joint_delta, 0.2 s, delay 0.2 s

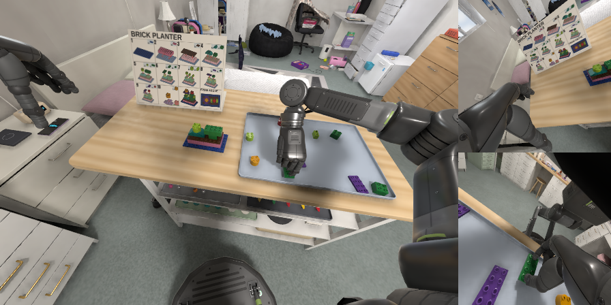R joints 104 52 -96 96 122 -109 -114, 401 -282 39, -3 -10 -99, -96 27 0, 21, tips 15 21 125, 15 70 126, 6 44 63, -10 42 57, -22 41 52. L joints 98 50 -43 109 71 -111 46, 497 259 262, 0 0 -100, -100 0 0, 96, tips 15 12 123, 21 -106 124, 4 -106 125, -13 -107 122, -28 -104 102. Torso joints 171. Base. Head -11 40. Camera 166 -17 446, 62 -15 -77, -20 -98 4

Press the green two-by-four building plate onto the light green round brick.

R510496512473540523582485t500507499i501492499m500500502r500500501l501500500 L499500500500500501500500 B500500500 E501500
